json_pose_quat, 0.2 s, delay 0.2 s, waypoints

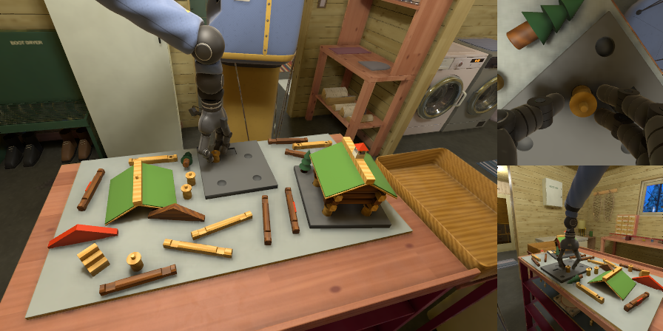R 597 -114 68, -4 1 -100, -88 48 4, 36, tips 0 -30 177, 15 29 178, -15 28 178. Base. Camera 1296 -7 617, -76 1 -65, -2 100 5
{"arm": {"position": [0.597, -0.114, 0.068], "rotation": [0.012, 0.511, -0.859, -0.014], "gripper": 0.036, "thumb": [0.000, -0.030, 0.177], "index": [0.015, 0.029, 0.178], "middle": [-0.015, 0.028, 0.178]}, "base": [0.000, 0.000, 0.000]}

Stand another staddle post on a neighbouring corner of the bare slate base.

{"arm": {"position": [0.598, -0.114, 0.084]}, "base": [0.000, 0.001, 0.000]}
